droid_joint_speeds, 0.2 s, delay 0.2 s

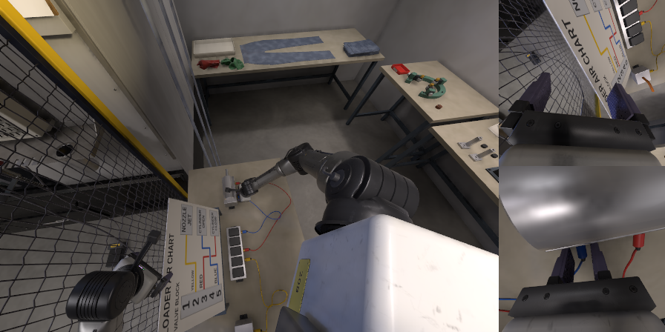R joints 14 43 -66 70 28 -29 15, 366 -354 56, 31 5 -95, 52 -84 13, 29. L joints 41 24 -52 118 50 -108 150, 434 68 466, 11 -15 -98, -98 14 -13, 94. Torso joints 712. Base. Camera 186 -61 1024, 19 -46 -87, -92 -39 0

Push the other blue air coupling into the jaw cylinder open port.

[-0.38, 0.48, 0.22, 0.90, -0.30, -0.30, 0.38, 0.69, 0.00, 0.00, 0.00, 0.00, 0.00, 0.00, 0.00, 0.00, 0.000, 0.000, 0.000, 0.00]
